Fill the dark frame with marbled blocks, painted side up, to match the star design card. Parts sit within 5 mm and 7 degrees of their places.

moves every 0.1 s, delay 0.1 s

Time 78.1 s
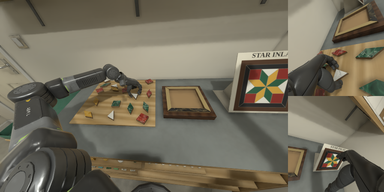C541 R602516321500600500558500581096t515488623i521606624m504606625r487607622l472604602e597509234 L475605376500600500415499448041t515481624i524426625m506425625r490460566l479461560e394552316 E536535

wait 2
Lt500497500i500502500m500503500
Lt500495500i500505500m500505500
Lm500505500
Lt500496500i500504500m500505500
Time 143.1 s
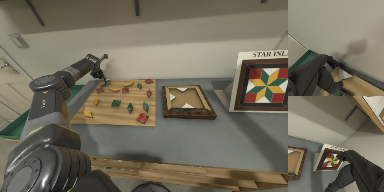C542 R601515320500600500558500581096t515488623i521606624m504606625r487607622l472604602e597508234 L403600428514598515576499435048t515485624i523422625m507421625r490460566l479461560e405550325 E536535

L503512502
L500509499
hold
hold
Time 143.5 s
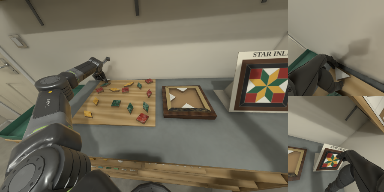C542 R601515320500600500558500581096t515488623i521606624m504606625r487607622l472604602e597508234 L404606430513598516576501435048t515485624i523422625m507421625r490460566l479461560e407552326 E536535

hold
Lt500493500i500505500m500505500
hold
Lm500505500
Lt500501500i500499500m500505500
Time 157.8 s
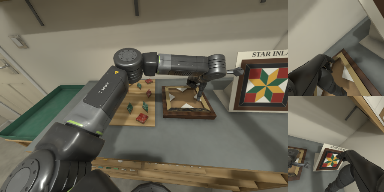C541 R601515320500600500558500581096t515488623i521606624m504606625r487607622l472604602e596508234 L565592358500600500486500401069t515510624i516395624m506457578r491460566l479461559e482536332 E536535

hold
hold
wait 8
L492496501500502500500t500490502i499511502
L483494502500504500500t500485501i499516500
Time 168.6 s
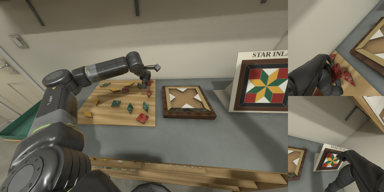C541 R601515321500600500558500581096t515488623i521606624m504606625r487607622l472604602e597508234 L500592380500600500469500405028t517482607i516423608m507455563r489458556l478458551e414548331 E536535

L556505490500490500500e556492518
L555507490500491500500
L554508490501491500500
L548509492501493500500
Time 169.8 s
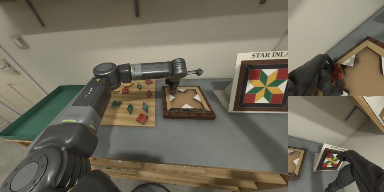C541 R601516321500600500558500581096t515488623i521606624m504606625r487607622l472604602e597508234 L539599375500600500490500401028t517482607i516423608m507455563r489458556l478458551e457549340 E536535

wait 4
L499499500
hold
hold
hold
L500502499e502497500
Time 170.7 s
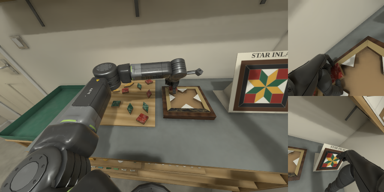C541 R601516321500600500558500581096t515488623i521606624m504606625r487607622l472604602e597508234 L538599375500600500490500401028t517482607i516423608m507455563r489458556l478458551e456549340 E536535

L501506499501499501500e503500500
L501508499e503503500
L500508499501500500500
L498505500
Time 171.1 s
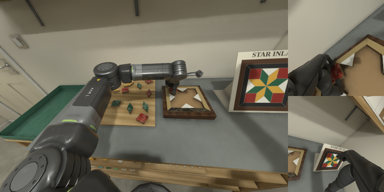C541 R601515321500600500558500581096t515488623i521606624m504606625r487607622l472604602e597508234 L539602375499600500490500400028t517482607i516423608m507455563r489458556l478458551e457548340 E536535

L497502501t500491498i502510497
Lt500497499i501504499
Lt500501500i500499500
hold
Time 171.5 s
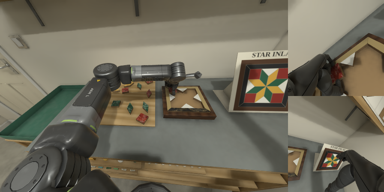C541 R601515321500600500558500581096t515488623i521606624m504606625r487607622l472604602e597508234 L538603375500600501490501400028t517482607i517423608m507455563r489458556l478458551e456549340 E536535

Lt499502501i499498501
Lt499502502i499498502
hold
L499500499t500501501i499498502
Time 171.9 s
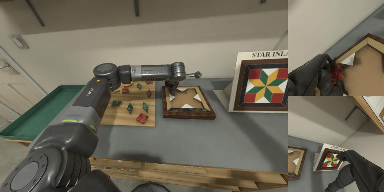C541 R601515321500600500558500581096t515488623i521606624m504606625r487607622l472604602e597508234 L538603375500600501490501400032t516485609i516421609m507455563r489458556l478458551e456549340 E536535

Li499497502
hold
hold
L498494501499499500500i499497502
L494489505499497500500t499503504i499493506m500500501r500500501l500500501
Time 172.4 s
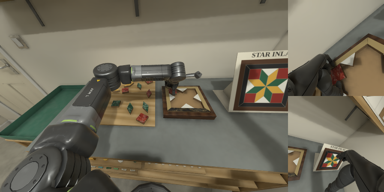C541 R601515321500600500558500581096t515488623i521606624m504606625r487607622l472604602e597508234 L538602375500600501490501401033t516486609i516421610m507455563r489458556l478458551e456549340 E536535

L485486515500493500500t499503503i499495504m500501505r500500503l501501504
L475488524500489500500i500500501m500501506r501503505l500501503
L465491533500484500500m500500506r500502506l501502505e488496500
L459494538500482500500i501502499m499500506r500501503l500500503e488497500
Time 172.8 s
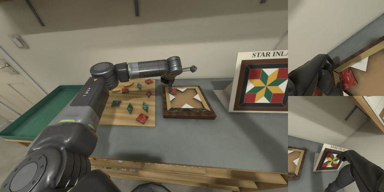C541 R601515321500600500558500581096t515488623i521606624m504606625r487607622l472604602e597508234 L531598383500600500502500400037t515488612i515416614m507456568r490460560l478459554e454548340 E536535

L457496539500481500500m499500505r500500502l500500503e489499500
L457497539500481500500i500501500r500500502l500500502e492501500
L458500538500482500500e494503500
L459503538500484500500r500500502e497504500
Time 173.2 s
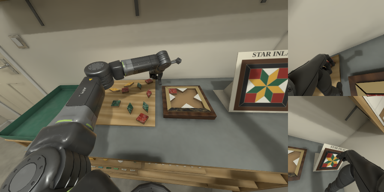C541 R601515320500600500558500581096t515488623i521606624m504606625r487607622l472604602e597508234 L514597399500600500528500404037t515489612i515418614m506456574r490460563l478460558e449547340 E536535

L464507534500487500500r500500502l501500501
L470509529501489500500r500500502
L479509521501493501500
L488507513l500501501
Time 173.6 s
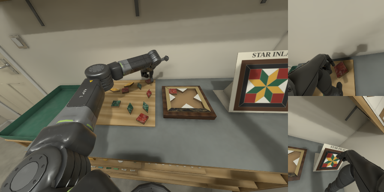C541 R601515321500600500558500581096t515488623i521606624m504606625r487607622l472604602e597508234 L500601412500600499545499411037t515489612i515418614m506456574r490460566l479460559e448549340 E536535

L495502505501499500500
hold
L500498499
Lm500500501
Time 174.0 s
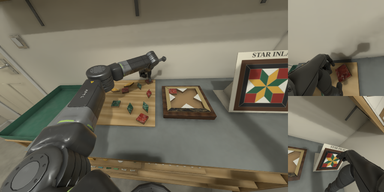C541 R601515320500600500558500581096t515488623i521606624m504606625r487607622l472604602e597508234 L497602415500600500546500411037t515489612i515418614m506456574r490460566l478461560e448551340 E536535

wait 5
L500498498
hold
hold
L501498498
hold
hold
L503501501
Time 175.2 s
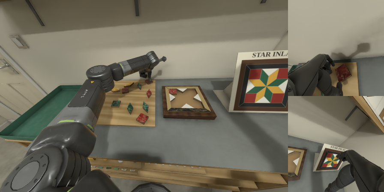C541 R601515321500600500558500581096t515488623i521606624m504606625r487607622l472604602e597508234 L498602415500600500546500411037t515489612i515418614m506456575r490460566l478461560e449551340 E536535

L506505502
L508510503
L507513502
L504512501
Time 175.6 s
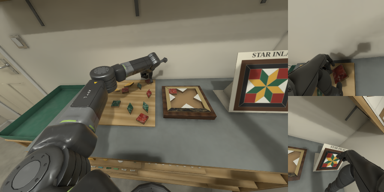C541 R601515321500600500558500581096t515488623i521606624m504606625r487607622l472604602e597508234 L500605416500600500546500411037t515489612i515418614m506456575r490460566l478461560e451552340 E536535

L501509500
hold
L500500498
hold
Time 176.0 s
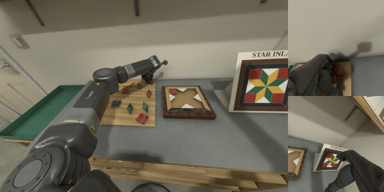C541 R601515320500600500558500581096t515488623i521606624m504606625r487607622l472604602e597508234 L501609417500600500546500411037t515489612i515418614m506456575r490460566l478461560e453554340 E536535

Lt501495494i501505494
hold
Lt501496496i501504496
Lt500500499i500499500
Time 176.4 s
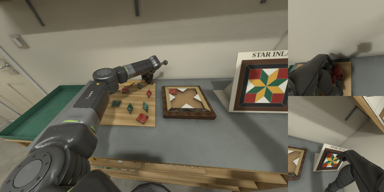C541 R601515320500600500558500581096t515488623i521606624m504606625r487607622l472604602e597508234 L501609417500600500546500411030t516484607i516422608m506456575r490460566l478461560e453554340 E536535

Lt500496500i500504500m500500499r500500499l501500499
Lt500492499i501509498m501500497r500500497l501500497
Lt501489499i502512497
Lm500500497r500500497l501500497
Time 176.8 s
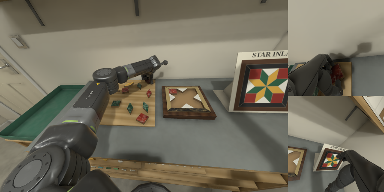C541 R601515320500600500558500581096t515488623i521606624m504606625r487607622l472604602e597508234 L501609417500600500546500411028t516483607i516423608m506456572r490460564l479461558e453554340 E536535

L500495499t501487496i502512495m500500497r500500497l501499497
L500489499t501487496m500500497r500500497
L505482495m500500497r500500497l500500498
L513478489500501500500m500500497r500499497l500500498e506488500
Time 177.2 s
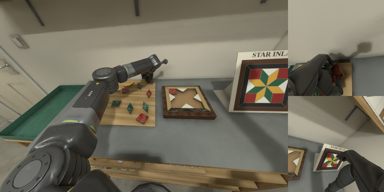C541 R601515320500600500558500581096t515488623i521606624m504606625r487607622l472604602e597508234 L501607417500600500546500411027t516482607i516423608m506456569r490460561l479460555e453554340 E536535

L525478482500504500500e511486500
L536480476500506500500i502513496m500500497r500499498l500499498
L543484472500507500500
L545488469500508501500m500500497r500499498
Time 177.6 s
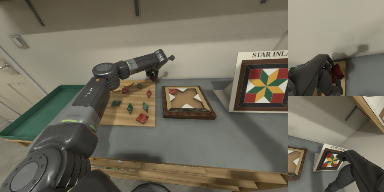C541 R601515320500600500558500581096t515488623i521606624m504606625r487607622l472604602e597508234 L512599410500600500541500409027t517482607i516423608m506456565r490459558l479460552e456549340 E536535

L546489469500509500500
L546490469500510500500m500499499r499499499l500499499
L545491469500511500500e525495496
L545492468500512500500e525494495
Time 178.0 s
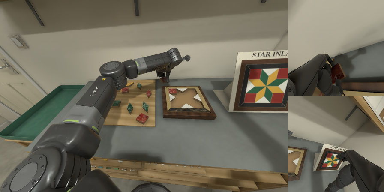C541 R601515320500600500558500581096t515488623i521606624m504606625r487607622l472604602e597508234 L530595398500600500529500404027t517482607i516424607m506455563r490458556l478459551e464548339 E536535

L545494468500513500500r500499499e524495494
L545497468499515500500e526500494
L544499468500515500500e524501493
L543502468500515499500e523501492
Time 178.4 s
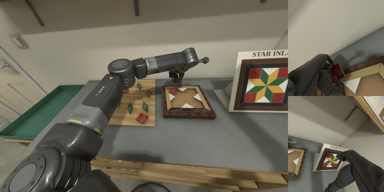C542 R601515320500600500558500581096t515488623i521606624m504606625r487607622l472604602e596508234 L548593385499600500510500400027t516482607i516424607m506455563r490458556l478458551e473545337 E536535

L540506470500514499500
L534509475500511500500
L526509481500507500500
L518506487
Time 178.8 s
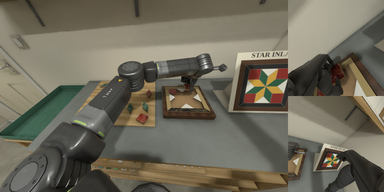C541 R601515321500600500558500581096t515488623i521606624m504606625r487607622l472604602e597508234 L564597374499600500492500400027t516482607i516424607m506455563r490458556l478458551e483547334 E536535

L509503492500502499500
L503501496
hold
hold
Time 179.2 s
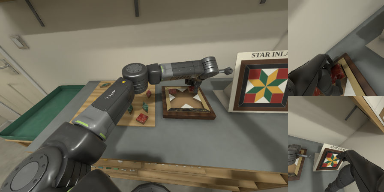C541 R601515321500600500558500581096t515488623i521606624m504606625r487607622l472604602e597508234 L568599371500600500490500401027t517482607i516424607m506455563r490458556l478458551e486549333 E536535

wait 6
L498499500
hold
hold
hold
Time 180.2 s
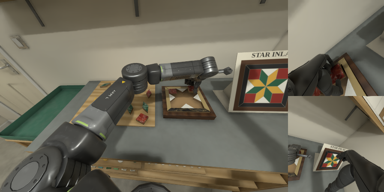C541 R601515321500600500558500581096t515488623i521606624m504606625r487607622l472604602e597508234 L568599372500600500490500401028t517482608i516424607m506455563r490458556l478458551e486549333 E536535

L498500499500501500500
L498503500500502500500
L498505500500502500500
L498507499
L499507499
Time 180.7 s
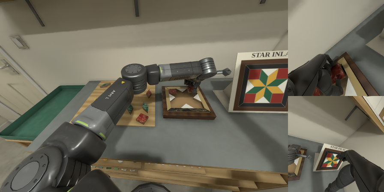C541 R601515321500600500558500581096t515488623i521606624m504606625r487607622l472604602e597508234 L567600372500600500488500401028t517482608i516423608m506455563r490458556l478458551e485549333 E536535

L499507500
L500505501
L501502501t499491497i501509498
L501500501t500497499i501503500
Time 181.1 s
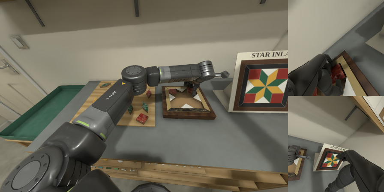C541 R601515321500600500558500581096t515488623i521606624m504606625r487607622l472604602e597508234 L567603372500600500488500401028t517482608i516424607m506455563r490458556l478458551e485551333 E536535

L501500501t500501500i500499500
Lt500501500i500498500
Lt499501501i499497501
Lt499502502i499497503
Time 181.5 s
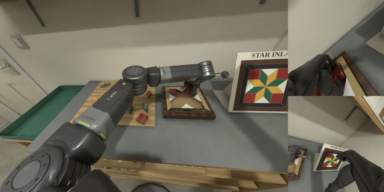C541 R601516321500600500558500581096t515488623i521606624m504606625r487607622l472604602e597508234 L568603373500600500488500401029t517484608i516423607m506455563r490458556l478458551e486551333 E536535

Lt500502501i499496503
Li499496503
Li499495503
hold
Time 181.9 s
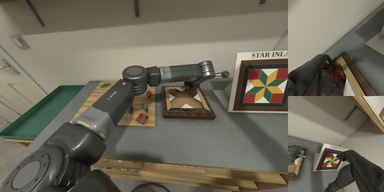C541 R601515321500600500558500581096t515488623i521606624m504606625r487607622l472604602e597508234 L568603373500600500488500401032t516485609i516423609m506455563r490458556l478458551e486551333 E536535

Li499495502
hold
Li500495502
Li500495502
L497499500500501500500i499494502
L495493501499502500500
L486489505499505500500t499503503i499492506m500501504r500502502l500501501
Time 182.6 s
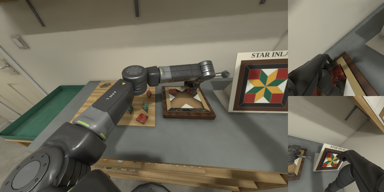C541 R601516321500600500558500581096t515488623i521606624m504606625r487607622l472604602e597508234 L568602373500600501487501401034t517486609i515418610m506455563r490458556l478458551e486551333 E536535

L473487508499510500500i500497504m500500506r500502506l501502505e466491512
L458488512500514500500i500502501m500500506r500501505l500501504
L448490514500518500500t499501501i500505498m500500506r500500503l500501503
L444493514500519500500m500501505r500500502l500500502
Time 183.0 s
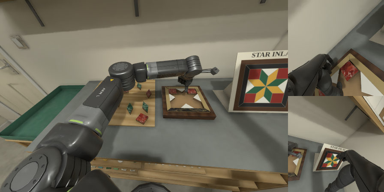C541 R601515320500600500558500581096t515488623i521606624m504606625r487607622l472604602e596508234 L555598377500600500472500404038t516488612i515415614m506456569r490459561l478460555e473548338 E536535

L444495513499520500500r500500502
L443496512499520500500r500500502l501500502e437502500
L443496511500519500500m500500501r500500502e440501495
L443496510500518500500r500500502l500500502
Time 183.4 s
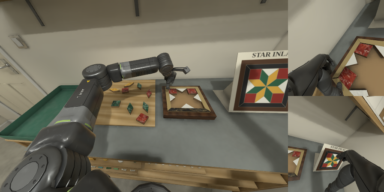C541 R601515321500600500558500581096t515488623i521606624m504606625r487607622l472604602e597508234 L533596382500600500446500416037t515489612i515417613m506457574r490459563l478460557e446549340 E536535

L444496509500519500500r500500502l500500502
L443498509500519500500r500500502
L443498508500518501500
L443499508500518501500
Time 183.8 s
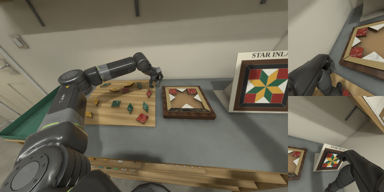C541 R601515321500600500558500581096t515488623i521606624m504606625r487607622l472604602e597508234 L510596387501600500426501432037t515489612i515417613m506456574r490460566l478461559e424551335 E536535

L443500507500518500500
L443502507499518500500
L443502507500518500500
L443504507500517501500
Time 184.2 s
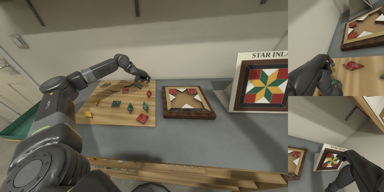C541 R601515321500600500558500581096t515488623i521606624m504606625r487607622l472604602e597508234 L487596390500600500412500452037t515489612i515417613m506456574r490460566l478460559e409554328 E536535

L443507507500516501500
L448508506500515500500
L454509506500512500500
L464508505500508500500
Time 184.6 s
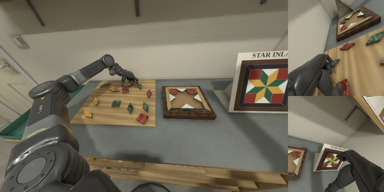C541 R601515321500600500558500581096t515488623i521606624m504606625r487607622l472604602e597508234 L464600393501600500404501472037t515489612i515417613m506456574r490460566l478460559e402556323 E536535

L475506503500505501500
L486503501500503501500
hold
L499499499
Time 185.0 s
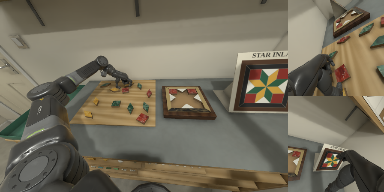C541 R602515321500600500558500581096t515488623i521606624m504606625r487607622l472604602e598508234 L455602395500600500402500479037t515489612i515417613m506456574r490460566l478460559e401556322 E536535

hold
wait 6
L502498498
hold
hold
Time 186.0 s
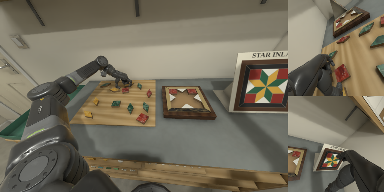C541 R601515321500600500558500581096t515488623i521606624m504606625r487607622l472604602e597508234 L455602395500600500402500479037t515489612i515417613m506456574r490460566l478460559e401556322 E536535

hold
L501502495
L502506492
L502510491
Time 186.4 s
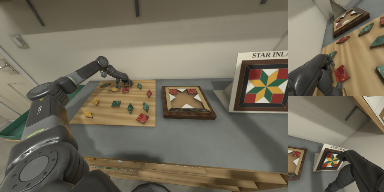C541 R601515321500600500558500581096t515488623i521606624m504606625r487607622l472604602e597508234 L456603394500600500402500479037t515489612i515417613m506456574r490460566l478460559e400556322 E536535

L502513493
L502512496
L501509497
L500504498
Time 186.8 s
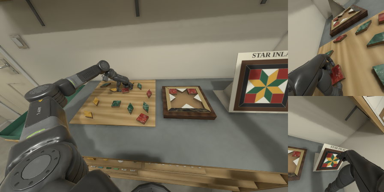C541 R601515321500600500558500581096t515488623i521606624m504606625r487607622l472604602e597508234 L456608392500600500402500479037t515489612i515417613m506456574r490460566l478460559e399557320 E536535

Le499497499
L500499499
Lt501497496i501503496
Lt501495494i501505494
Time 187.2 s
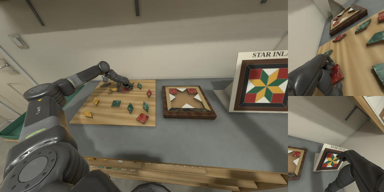C541 R601515321500600500558500581096t515488623i521606624m504606625r487607622l472604602e597508234 L456609391500600500402500479037t515489612i515418613m506456574r490460566l478460559e399556320 E536535

Lt501495495i501505496
Lt501495498i501505499
Lt500499500i500501500
Lt500495500i501505499m500500498r500500498l501500498
